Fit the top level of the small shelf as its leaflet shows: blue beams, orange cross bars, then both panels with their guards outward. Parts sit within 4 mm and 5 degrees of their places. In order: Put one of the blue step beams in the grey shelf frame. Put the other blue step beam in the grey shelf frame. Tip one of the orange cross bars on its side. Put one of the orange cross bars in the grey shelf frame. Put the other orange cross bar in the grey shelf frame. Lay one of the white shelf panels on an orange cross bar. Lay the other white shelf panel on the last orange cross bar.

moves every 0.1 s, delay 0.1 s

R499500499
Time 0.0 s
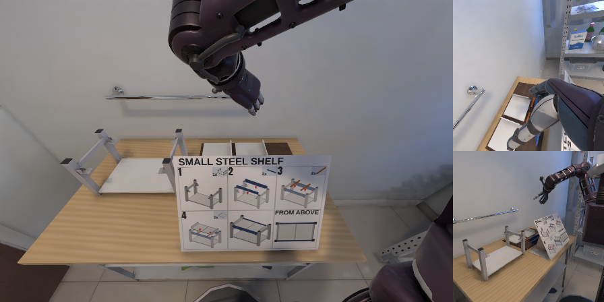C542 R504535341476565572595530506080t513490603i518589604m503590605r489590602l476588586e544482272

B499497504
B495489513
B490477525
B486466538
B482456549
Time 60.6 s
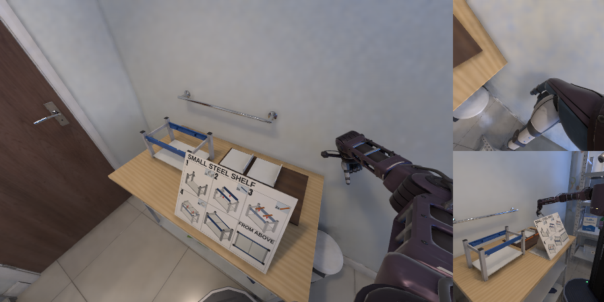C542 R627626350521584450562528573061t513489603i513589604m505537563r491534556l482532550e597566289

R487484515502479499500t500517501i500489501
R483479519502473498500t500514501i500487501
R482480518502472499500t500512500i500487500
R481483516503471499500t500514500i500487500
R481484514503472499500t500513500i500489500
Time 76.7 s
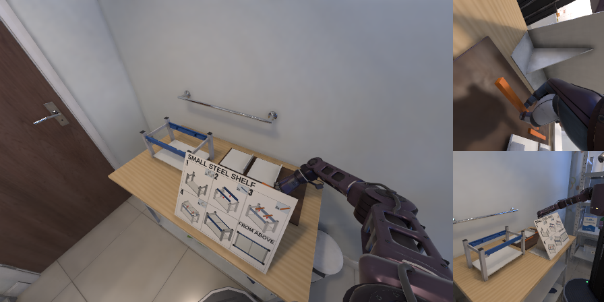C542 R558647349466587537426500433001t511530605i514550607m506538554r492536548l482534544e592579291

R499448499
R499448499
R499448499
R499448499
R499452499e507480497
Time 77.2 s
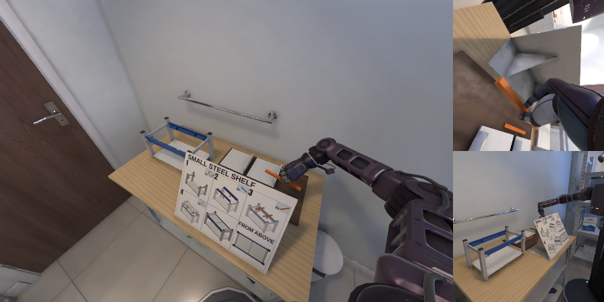C542 R558622349467587537426500433001t511530605i514550607m506538554r492536548l482534544e599568287

R499468499
R499486500
hold
hold
hold
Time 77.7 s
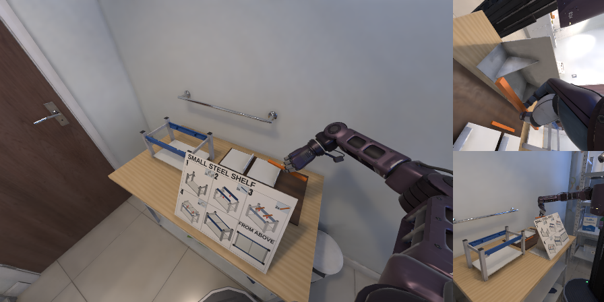C542 R558611349466587537426500433001t511530605i514550607m506538554r492536548l482534544e599564287

B502502503
B510508511
B520518522
B530527534
B537535544
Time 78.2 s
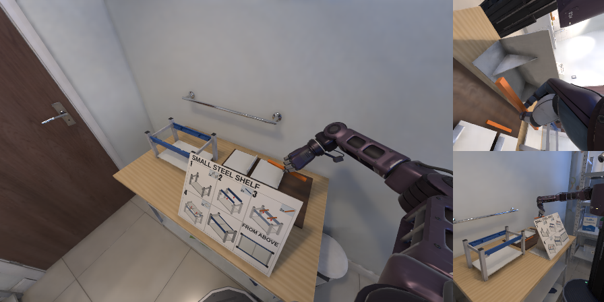C542 R557611350466586537426500433001t512530605i514550607m506538554r492536548l482534544e594564292

B543540550
R499500499 B546544554
B546544555
B543542552
B539537545
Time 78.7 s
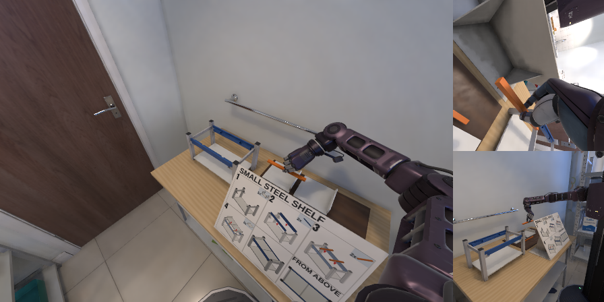C542 R558612349466587537426500432001t512530605i514550607m506538554r492536548l482534544e596564290

B533530538
B524521528
B513512516
hold
hold
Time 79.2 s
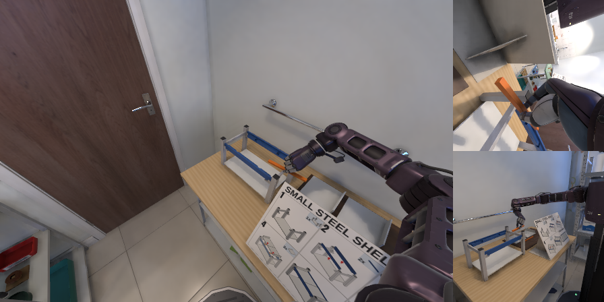C542 R559611349466587537426500432001t512530605i514550607m506538554r492536548l482534544e601564285

hold
hold
hold
hold
hold
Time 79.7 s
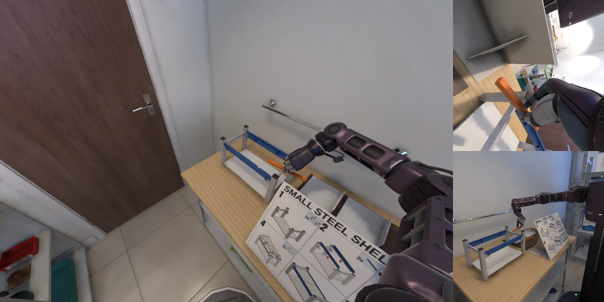C542 R558611349466587537426500433001t512530605i514550607m506538554r492536548l482534544e600564287

hold
R492489509500510500500
R485479519499520501500
R481472525499526501500
R481471525499527501500
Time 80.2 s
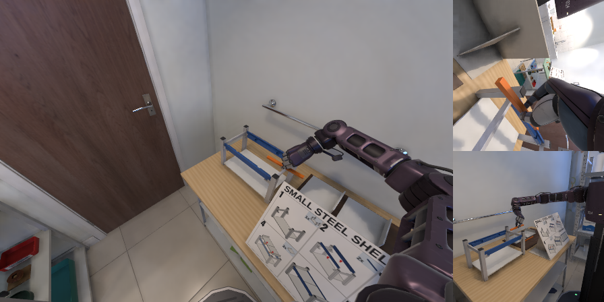C542 R554605356474587542414499450001t512530605i514550607m506538554r492536548l482534544e599563288

R481471525499527501500
R480472525499527502500
R480473525500527502500
R481475526500527502500
R480480527500527501500e490490513
